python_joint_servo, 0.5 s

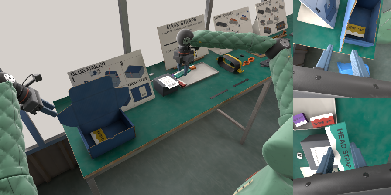R joints 124 44 -101 100 -65 98 -37, 734 -206 148, 0 -1 -100, -100 -4 1, 36. L joints -50 124 67 71 138 -101 -75, 801 498 228, -5 -51 -86, -100 10 0, 40. Torso joints 303. Base. Camera 78 538 782, 62 -45 -64, -62 -79 -4
right.servo_j([2.161, 0.769, -1.772, 1.748, -1.127, 1.714, -0.648])
right.gripper.move(0.036)
left.servo_j([-0.866, 2.161, 1.163, 1.238, 2.410, -1.757, -1.312])
left.gripper.move(0.040)
torso.move(0.303)
base.move(0.000, 0.000, 0.000)

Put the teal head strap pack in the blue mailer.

right.servo_j([2.133, 0.604, -1.690, 1.760, -1.086, 1.683, -0.825])
right.gripper.move(0.026)
left.servo_j([-0.865, 2.161, 1.163, 1.239, 2.410, -1.757, -1.311])
